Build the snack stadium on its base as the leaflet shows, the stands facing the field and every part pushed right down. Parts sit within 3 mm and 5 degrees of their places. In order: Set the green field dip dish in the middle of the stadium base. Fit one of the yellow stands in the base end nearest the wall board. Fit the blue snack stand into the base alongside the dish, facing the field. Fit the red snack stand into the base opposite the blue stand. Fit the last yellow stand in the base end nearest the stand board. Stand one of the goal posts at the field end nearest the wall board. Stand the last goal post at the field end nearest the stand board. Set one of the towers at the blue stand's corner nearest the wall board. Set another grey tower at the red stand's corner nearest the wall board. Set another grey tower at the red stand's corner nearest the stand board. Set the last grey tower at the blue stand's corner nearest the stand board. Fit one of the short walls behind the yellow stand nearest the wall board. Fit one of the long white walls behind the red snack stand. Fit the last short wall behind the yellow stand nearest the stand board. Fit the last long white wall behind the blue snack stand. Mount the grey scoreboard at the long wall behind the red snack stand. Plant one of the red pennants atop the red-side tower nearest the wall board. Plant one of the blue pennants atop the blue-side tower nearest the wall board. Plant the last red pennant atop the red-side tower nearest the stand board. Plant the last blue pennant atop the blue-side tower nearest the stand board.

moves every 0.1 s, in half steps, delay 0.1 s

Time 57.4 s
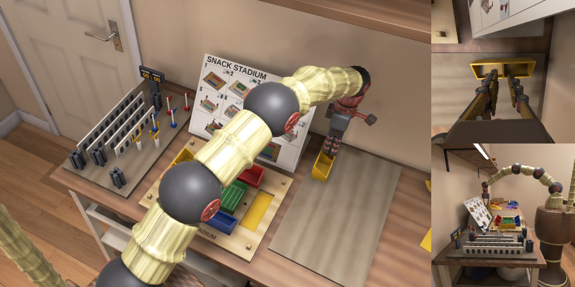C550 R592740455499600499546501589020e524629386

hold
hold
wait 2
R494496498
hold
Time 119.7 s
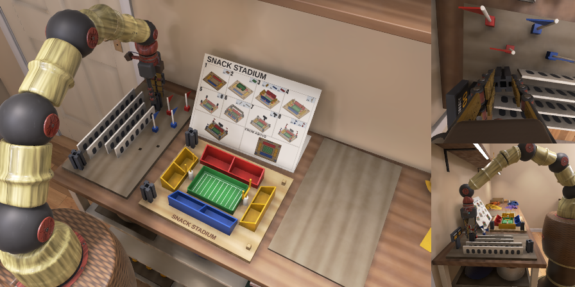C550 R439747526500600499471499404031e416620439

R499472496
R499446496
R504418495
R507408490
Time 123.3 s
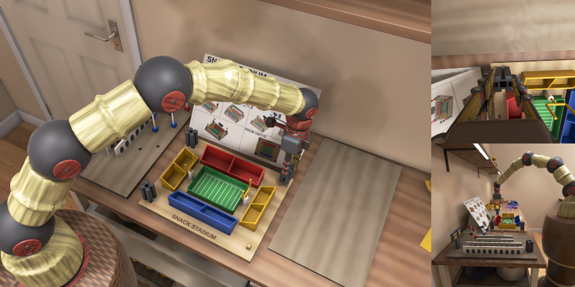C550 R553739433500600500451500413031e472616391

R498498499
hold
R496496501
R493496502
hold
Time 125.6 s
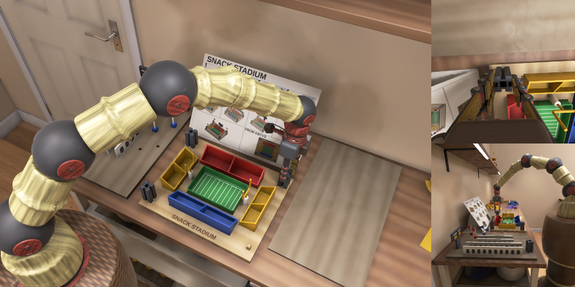C550 R553746433499600500450500413031e473620393

hold
R498508499
hold
R498496499
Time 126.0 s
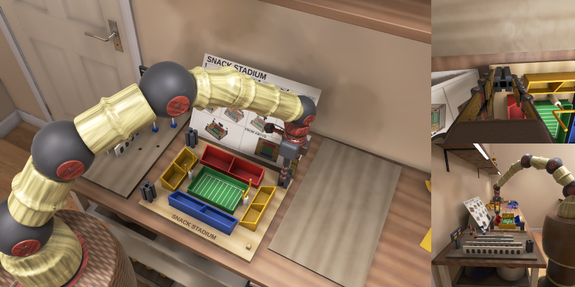C550 R553746433499600500450499413031e474620393

hold
hold
hold
hold
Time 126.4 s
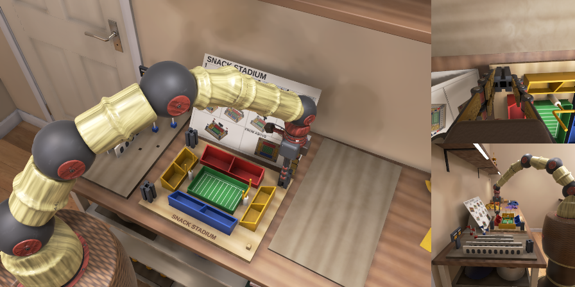C550 R553746433499600500450500413031e474620393

hold
R496498499501500498512
hold
hold
hold
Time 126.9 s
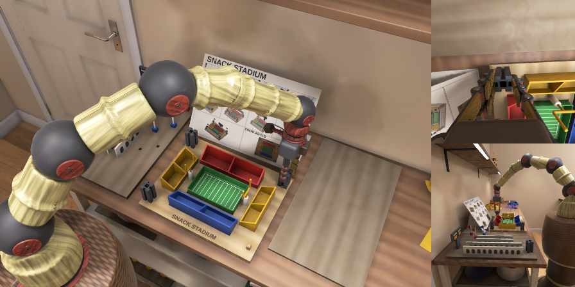C550 R553746433500600500450500413031e473620393

hold
hold
hold
R496494499
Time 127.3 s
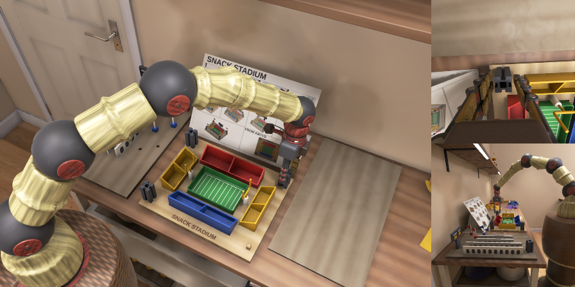C550 R553746433500600500450500413043e473620393

R496490499
R498478499
R496464499
R492454498
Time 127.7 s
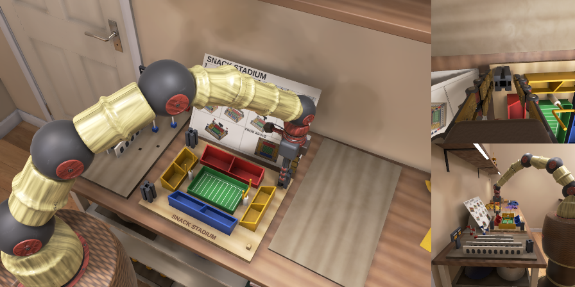C550 R553744434500600500450500413043e472618392

R485450500500496500505
R470452503500492500500
R450460506498486499500
R425466506498478501500
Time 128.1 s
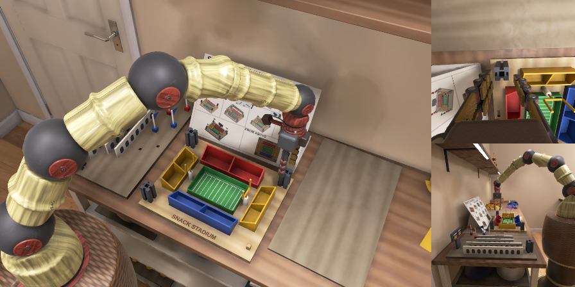C550 R549734434500600500454500411043e466610391

R405470509499472502500
R390472510500468500500
R382476510500464500500
R379480511499464502500
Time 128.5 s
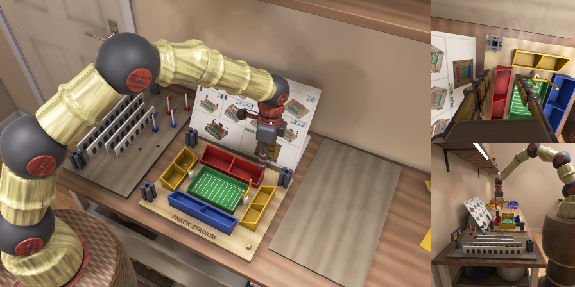C550 R528729436501600500474500403048e451598389

R379484511499464502500
R379486511499464502500
R379488511499464502500
R379492511499464502500
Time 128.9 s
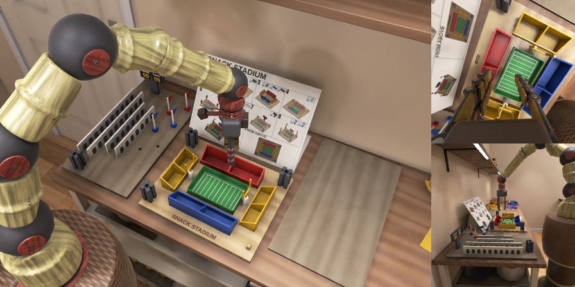C550 R502726440501600500501500400048e436589387

R378494511499462502500
R379496513499462502500
R379498511499464504500
R379500511501464504500
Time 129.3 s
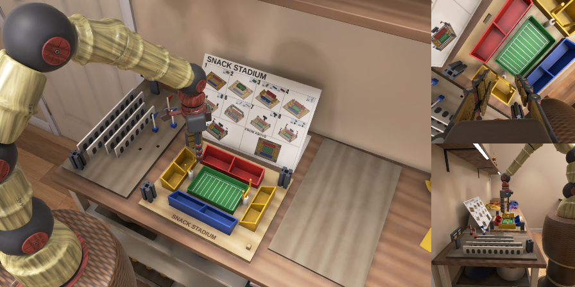C550 R480725442501600500525499403048e425585385

R379504511501464502500
R381508512499464502500
R381512512499462502500
R381512512501462502500
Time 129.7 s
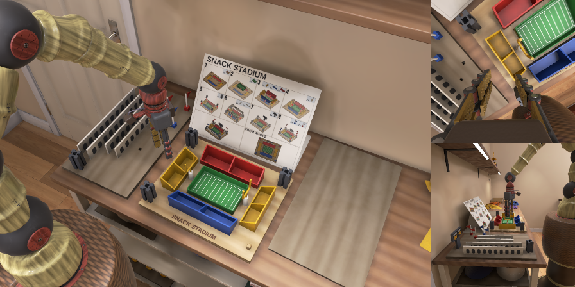C550 R454726445501600499550499413048e413582383

R379514511501464504500
R379514511501464504500
R381514512501464504500
R381512512501464502500
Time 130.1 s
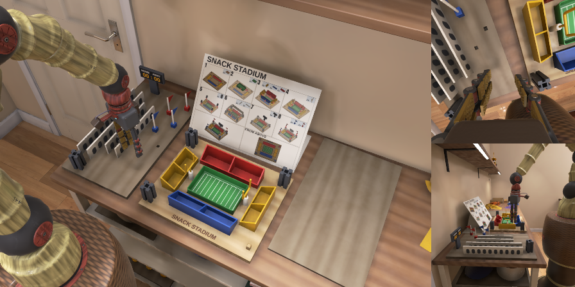C550 R425730449501600499574498433048e402582384

R381512512501464502500
R379510511501464504500
R384508510501464504500
R392506511501466504500
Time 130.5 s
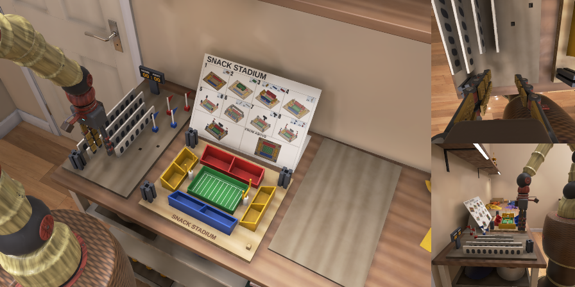C550 R399733452502600499589498455048e394582387

R407504509501472504500
R429502507501478504500
R451500504501484502500
R472500502
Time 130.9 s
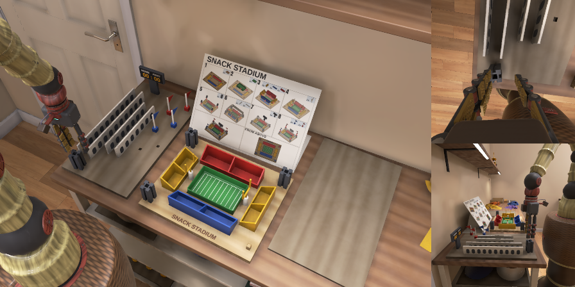C550 R381735454501600499596499474048e388583389

R489498501499498502500
R498498499499498502500
R500496500
hold
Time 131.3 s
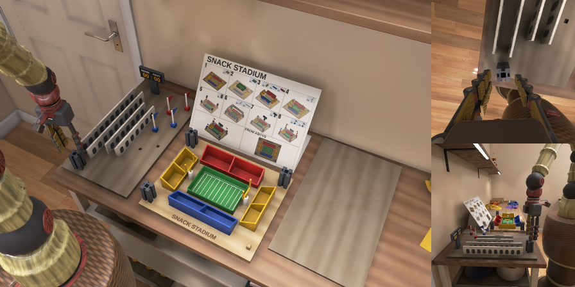C550 R379735455501600499597499476048e388584390

hold
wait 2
R503498497
hold
hold
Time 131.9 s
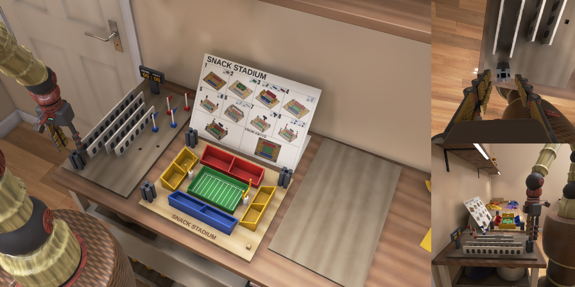C550 R379735455500600499597499476048e388584390

R501496496
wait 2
R501500496
R501504496
R501516496
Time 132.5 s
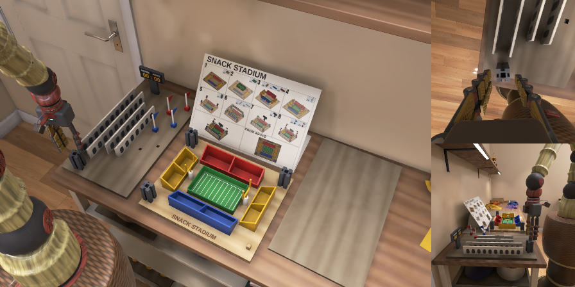C550 R379735455501600499597499476048e388584390

R501530496
R501540496
R501540498
R501530498
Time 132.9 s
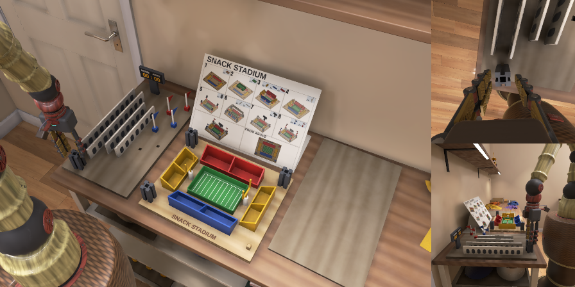C550 R379743455501600499597499476048e387587394

R501516496
hold
hold
hold
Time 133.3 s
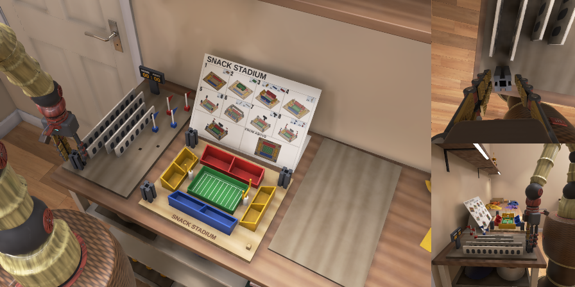C550 R379746455501600499597499476048e387589398

R501498498500500500460
R501498498500500500460
R501498498500500500460
hold
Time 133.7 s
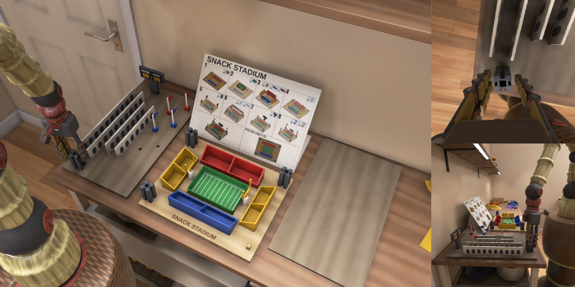C550 R379747455501600499597499476044e387589398

R501496496500500500460
R501496496502500501463
hold
R501496498500500500500
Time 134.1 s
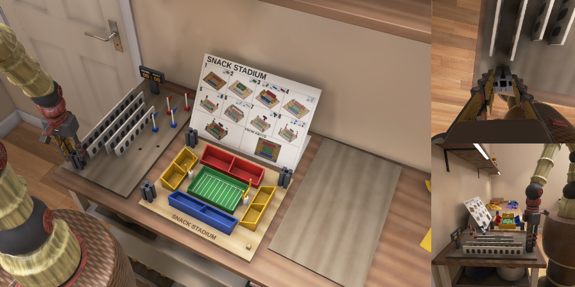C550 R379747455500600500597500476031e387589398

hold
hold
hold
R504478495
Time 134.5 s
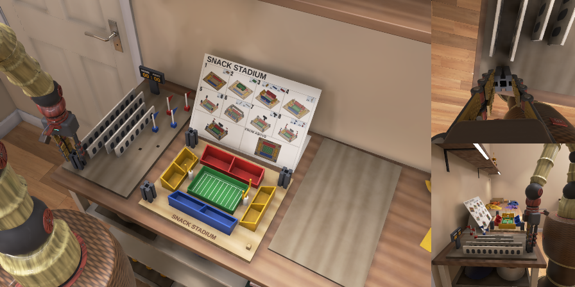C550 R379746455500600500597499476031e387589398

R509460492
R523454486
R539458476500502500500
R560460468500504500500
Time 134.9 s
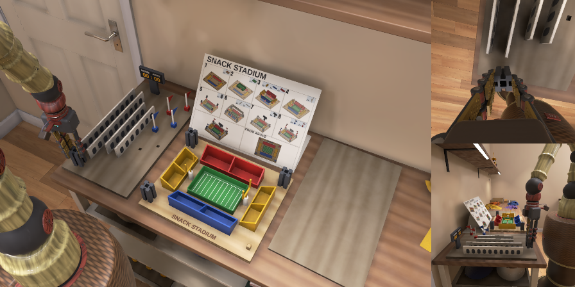C550 R383739453500600500597500476031e388586392

R578460457498506499500
R593462449498506499500
R602464446499506498500
R606466442499506498500
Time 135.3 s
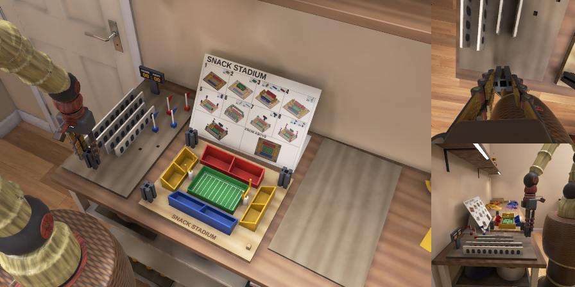C550 R400732443499600500596501472031e395580380

R606468441499506498500
R606470441499506496500
R607470443497506495500
R607472443497506495500
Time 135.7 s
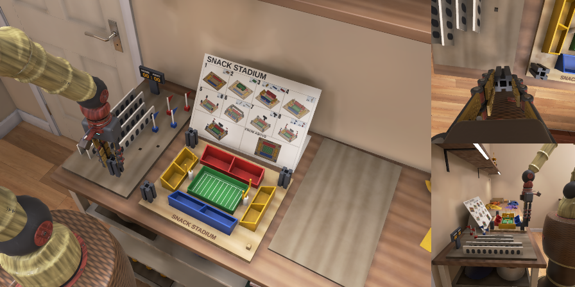C550 R422725431498600501595502468031e398577367

R607476443497506497500
R608480441497506497500
R610482442499506498500
R608486441499506496500
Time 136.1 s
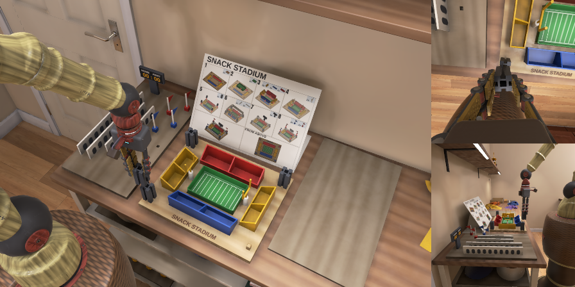C550 R448720417498600501593502464031e401576361

R608490441497506495500
R607494443497506497500
R607496443497508497500
R607502443497506497500
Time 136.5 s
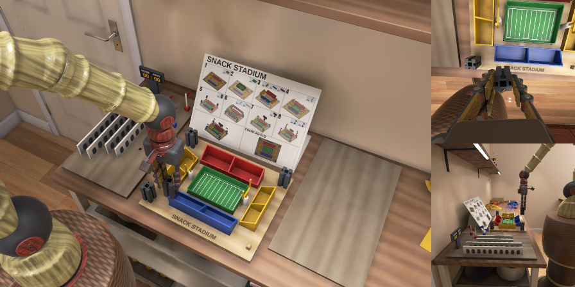C550 R470719405498600501591502459031e409576362

R607506443497506497500
R606510441499506498500
R606514441499506498500
R606522442499506496500
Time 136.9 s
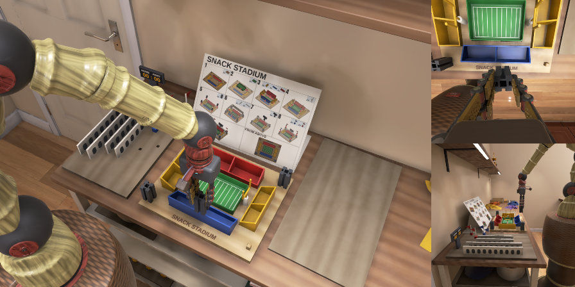C550 R493722392498600501589502455031e424580364

R605530444497506495500
R597536448497506497500
R585542455499506498500
R565546466
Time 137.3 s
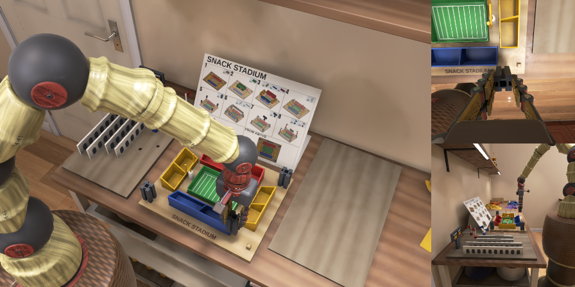C550 R512728382498600500587502452031e437585363

R546546474499502498500
R526534485
R511522493
hold
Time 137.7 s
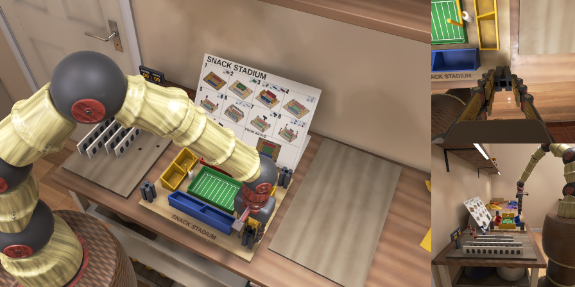C550 R521738377499600500587501450031e449592363

hold
hold
R498498499
hold
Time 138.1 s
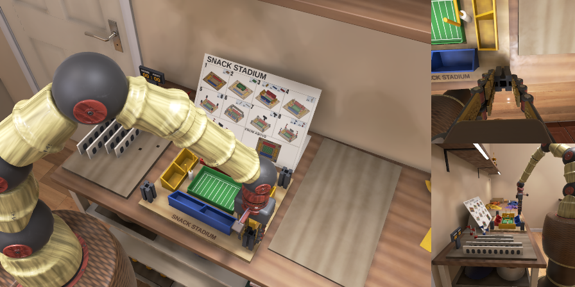C550 R521738377499600500587501450031e450593363

hold
R496496501
hold
R496496501
